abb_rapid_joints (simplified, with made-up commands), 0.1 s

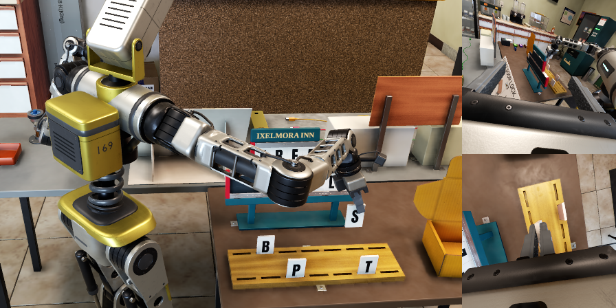R joints 48 84 -54 100 -115 77 57, 421 -526 985, 22 -29 -93, -65 -75 8, 6. L joints -2 32 53 137 -53 88 -21, 270 241 1222, 38 -92 -7, -92 -39 8, 110. Torso joints 476. Base. Camera -680 -1042 1804, 64 58 -50, 68 -73 4
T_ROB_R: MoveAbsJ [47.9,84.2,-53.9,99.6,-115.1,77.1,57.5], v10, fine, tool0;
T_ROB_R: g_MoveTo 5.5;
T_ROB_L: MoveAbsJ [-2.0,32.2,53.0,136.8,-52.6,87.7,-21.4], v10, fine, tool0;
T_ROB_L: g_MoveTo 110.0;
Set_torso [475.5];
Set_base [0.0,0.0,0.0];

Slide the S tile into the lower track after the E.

T_ROB_R: MoveAbsJ [57.1,72.3,-57.1,90.6,-120.8,85.0,55.6], v500, fine, tool0;
T_ROB_R: g_MoveTo 0.5;
T_ROB_L: MoveAbsJ [-2.2,32.0,53.0,136.8,-52.7,87.8,-21.6], v10, fine, tool0;
Set_torso [476.7];
